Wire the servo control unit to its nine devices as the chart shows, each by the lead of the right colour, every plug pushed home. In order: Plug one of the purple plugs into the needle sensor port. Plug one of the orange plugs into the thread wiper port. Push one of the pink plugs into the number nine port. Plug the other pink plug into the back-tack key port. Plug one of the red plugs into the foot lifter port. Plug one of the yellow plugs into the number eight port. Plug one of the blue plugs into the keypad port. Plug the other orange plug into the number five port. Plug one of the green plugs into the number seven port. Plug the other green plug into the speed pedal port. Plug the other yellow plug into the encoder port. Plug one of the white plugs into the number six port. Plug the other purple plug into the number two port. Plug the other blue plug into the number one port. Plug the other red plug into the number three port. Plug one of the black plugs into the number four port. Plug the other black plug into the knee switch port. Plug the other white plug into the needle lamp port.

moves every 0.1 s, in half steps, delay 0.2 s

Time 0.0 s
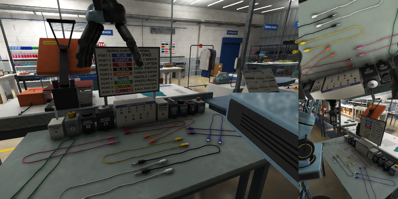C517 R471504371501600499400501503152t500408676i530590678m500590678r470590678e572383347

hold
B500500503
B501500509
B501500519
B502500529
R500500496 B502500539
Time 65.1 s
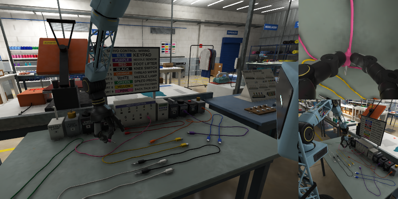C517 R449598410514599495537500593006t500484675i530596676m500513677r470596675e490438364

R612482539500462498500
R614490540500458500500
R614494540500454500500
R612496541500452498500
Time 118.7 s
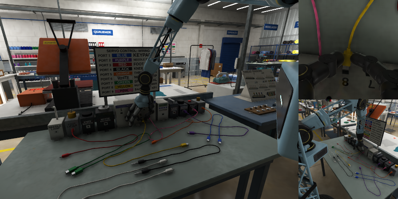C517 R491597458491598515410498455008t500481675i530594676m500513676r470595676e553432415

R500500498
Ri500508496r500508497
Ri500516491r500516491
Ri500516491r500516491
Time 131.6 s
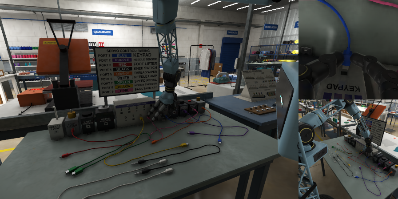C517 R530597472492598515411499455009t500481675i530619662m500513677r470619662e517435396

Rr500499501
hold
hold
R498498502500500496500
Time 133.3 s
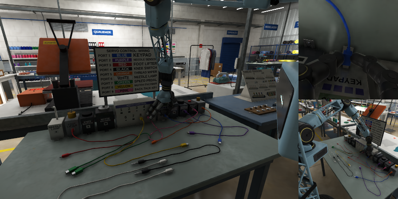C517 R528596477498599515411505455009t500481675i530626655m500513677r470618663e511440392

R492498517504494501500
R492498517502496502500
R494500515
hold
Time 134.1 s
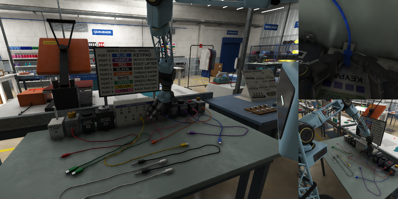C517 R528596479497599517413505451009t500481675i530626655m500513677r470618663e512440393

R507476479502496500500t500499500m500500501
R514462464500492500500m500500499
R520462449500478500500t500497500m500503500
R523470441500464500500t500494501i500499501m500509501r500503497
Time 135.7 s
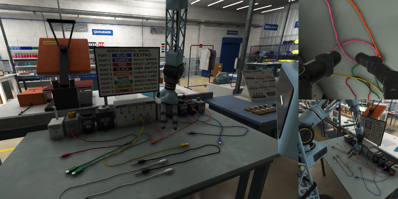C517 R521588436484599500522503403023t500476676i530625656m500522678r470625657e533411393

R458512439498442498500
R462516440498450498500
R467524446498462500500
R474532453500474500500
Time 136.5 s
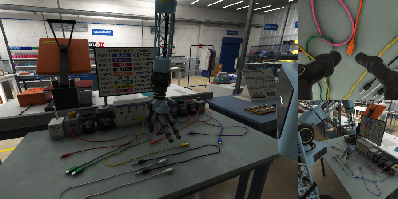C517 R509596415489599490570501428023t500476676i530625656m500522678r470625657e526416391

hold
hold
R497508494t500501500m500499500
R495518489498500498500t500503499i500499501m500496499r500499501
R494526487t500501500i500500501m500499500r500500499
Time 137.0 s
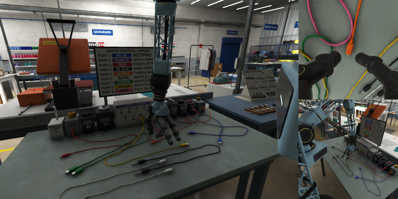C517 R509597415488599490569501428023t500476676i530625656m500522678r470625657e526417392

R495528491t500503499i500499501m500497499r500499501
R500530496500502500500t500499500i500499500m500501500r500501499
R502528500i500500499
R509518505t500499501i500503497m500501501e515514520
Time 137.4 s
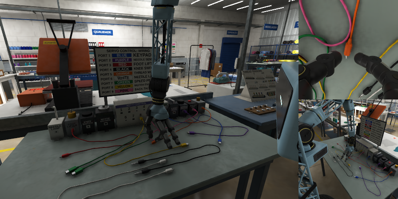C517 R507602413489599489569500428019t500478675i530623658m500520677r470624657e524422394

R513506508i500503497e518506518
R511500509
hold
Ri500503497
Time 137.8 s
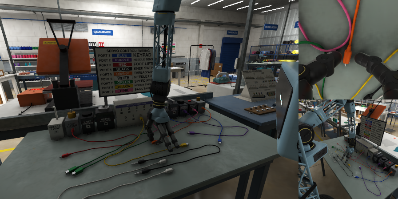C517 R509606414489599489569500427021t500477676i530620661m500521678r470625657e526424397

Ri500503497
Rt500502500i500506494m500498500
Rt500506500m500495500
Rm500495500
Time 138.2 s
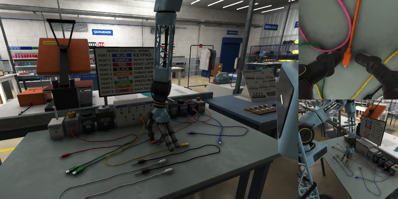C517 R509606414489599489569500427021t500477676i530618663m500521678r470625657e526424397

Rt500506500m500495500
Rt500506500m500495500
Rt500501500m500499500
Rt500510495i500504496m500484493r500497503
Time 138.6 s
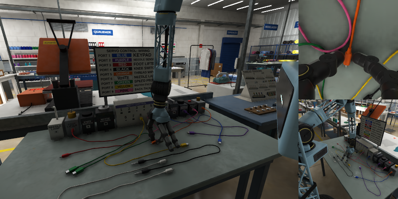C517 R509606414489599490569500427011t500482676i530619662m500516678r470625657e526424397

Rt500520490i500501499m500469484r500493506
Rt500528485i500497503m500460475r500493506
Rt500526486i500495504m500461476r500492506
Rt500527486i500494504m500461477r500492506
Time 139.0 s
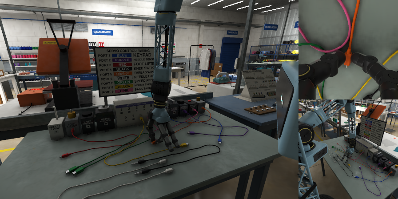C517 R509606414489599490569500427007t500484676i530618663m500514678r470623659e526424397

Ri500494504r500492506
Ri500495503r500492505
Ri500494504r500492505
Ri500493504r500492505
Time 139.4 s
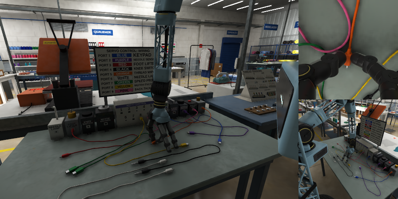C517 R509606414489599489569500427006t500485675i530611668m500514677r470613667e526424397

R500498500r500492505
R500486500
R500470502i500496502m500461477r500496502
R501450508500508500500
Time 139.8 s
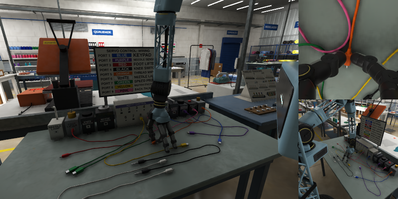C517 R509605414489599489569500427006t500485675i530603673m500514677r470602673e526423397

R501436512498520500500i500496502r500498500
R500430518498536500500i500497501r500498501
R503432522500550500500i500497501r500497501
R503440524500556500500
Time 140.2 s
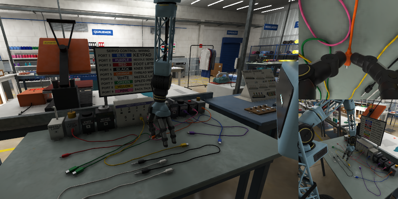C517 R509594416488599490562500421006t500485675i530599675m500514677r470598675e526413390

R501446528498558500500i500497501r500497501
R500454536498556500500e494472468
R501462540500556500500
R501472544500556500500
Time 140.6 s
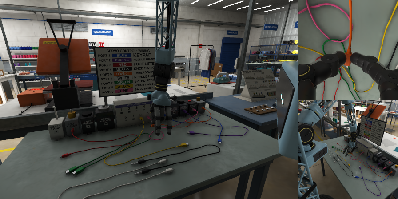C517 R510583420485599495530500405006t500485675i530596676m500514677r470595676e526406383

R500478548500558500500
R498484551500558500500
R502490552500556500500
R502494552500556500500
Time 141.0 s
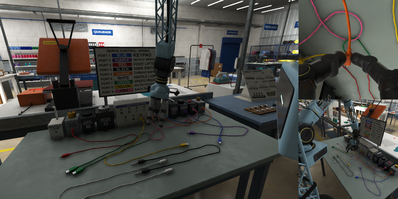C517 R510577430484599501489499401006t500485675i530594676m500514677r470595676e523404378

R501498554502556500500
R499500555502558500500
R499504557502558500500
R498512563502556500500e464542498
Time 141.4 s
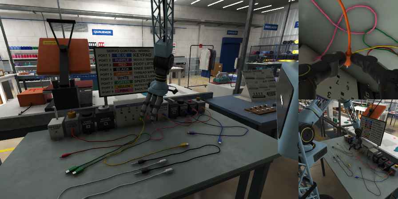C517 R510575443486599508445499416006t500485675i530594676m500514677r470595676e514409375

R498520565502554500500
R496528563500548500500
R493534557500536500500
R492528549502520500500
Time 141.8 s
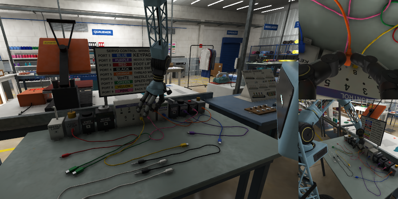C517 R510578456490599514417500445006t500485675i530594676m500514677r470595676e506420375

R493518539
R494506521
R499502506
hold
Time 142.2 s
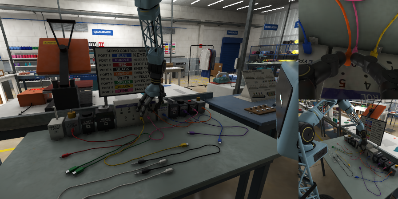C517 R508583465493599515410500456006t500485675i530594676m500514677r470595676e503429378

hold
Ri500508497r500509496
Ri500516491r500516491
Ri500516491r500516491
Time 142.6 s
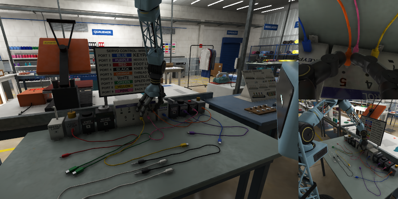C517 R508583465492599515410500455006t500485675i530595676m500514677r470595676e503428378

Ri500516490r500516490
Ri500515489r500515489
Ri500514489r500514489
Ri500506495
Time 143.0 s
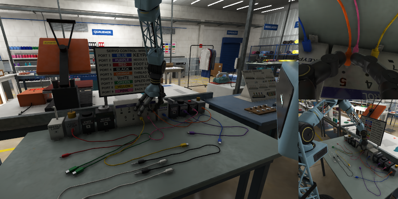C517 R508583465492599515411500455006t500485675i530615665m500514677r470615665e503428378

Ri500506495
hold
hold
R500498504500502502500
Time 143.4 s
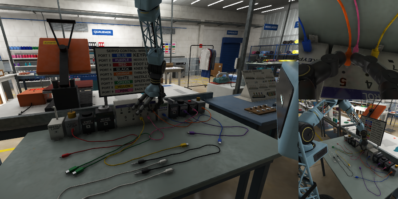C517 R508583465492599515411500455006t500485675i530624658m500514677r470626656e503428378

R503498510502504502500
R502496514
R500496514
R496498515
R498500514
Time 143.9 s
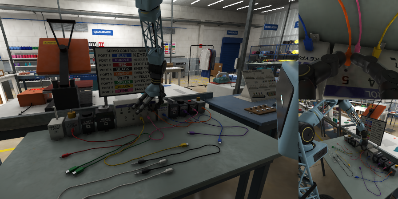C517 R508583467492598516410500457006t500485675i530624658m500514677r470626656e504428378

R497500510
hold
hold
R499500506
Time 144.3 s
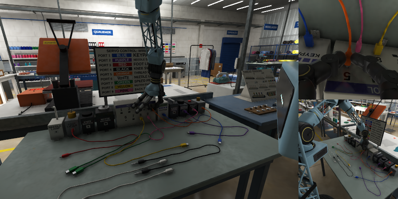C517 R508583469492598516410500457006t500485675i530624658m500514677r470626656e504430379

R497500510502498500500
R494500515502496500500
R494500517502494502500
R492500519500492502500
R494502517500494500500
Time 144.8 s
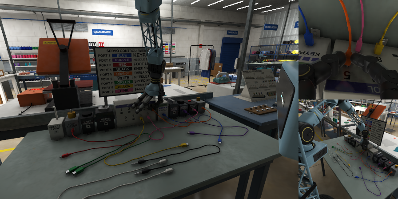C517 R508583470492598516411500455006t500485675i530624658m500514677r470626656e504430380

hold
hold
R498496502t500520490i500502498m500469484
R503490494502498502500t500507497i500501499m500489496
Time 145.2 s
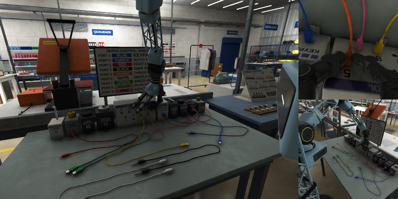C517 R507583471491598515412500452005t500485675i530624658m500514677r470626656e504431380

R507476479t500499500i500501500m500500501
R515462462500494500500m500500499
R523460439500486500500t500496501m500504501
R522470421500476500500t500493501m500508501r500499501
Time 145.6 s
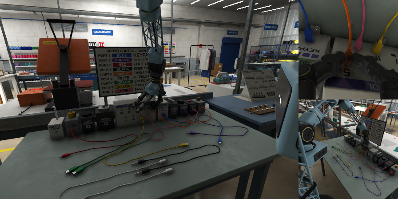C517 R508579468490598516413499451001t500487674i530624658m500511677r470626656e506424378

R500484403500466498500t500491501m500509501
R469492395500458498500e518446470
R435504395500450498500
R416508406500446498500
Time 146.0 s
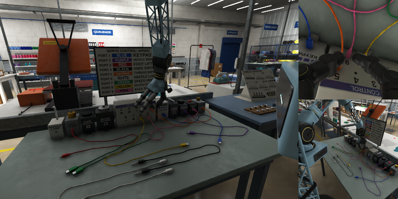C517 R510574451488598515424500435017t500479676i530624657m500520678r470625656e511410372

R406512411498442498500
R404512411498440498500t500499500
R405512413500438498500
R405512415500438500500e476504469
